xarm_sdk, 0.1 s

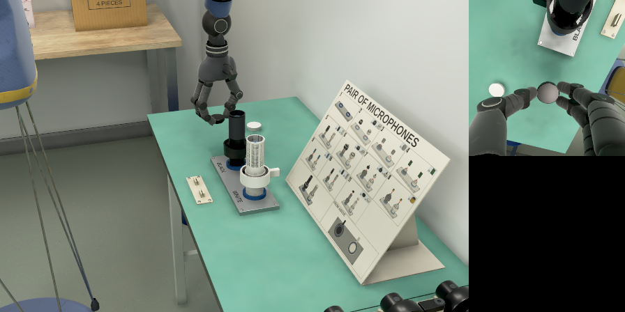R 640 -22 899, 0 1 -100, -99 -16 0, 35, tips 0 -29 176, 15 28 178, -15 29 178. Base. Camera 138 -1417 1576, 32 82 -48, 93 -37 0
arm.set_servo_cartesian([640.3, -22.1, 899.4, -180.0, 0.6, -80.9])
arm.set_gripper_position(196)
arm.move_thumb(0.0, -29.3, 176.4)
arm.move_index(15.2, 27.9, 177.6)
arm.move_middle(-15.2, 28.6, 177.8)
base.move(0.0, 0.0, 0.0)

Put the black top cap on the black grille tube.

arm.set_servo_cartesian([640.1, -56.7, 947.3, -180.3, 0.5, -80.9])
arm.set_gripper_position(112)
arm.move_thumb(0.0, -21.4, 174.4)
arm.move_index(15.2, 23.1, 176.5)
arm.move_middle(-15.2, 22.0, 176.1)
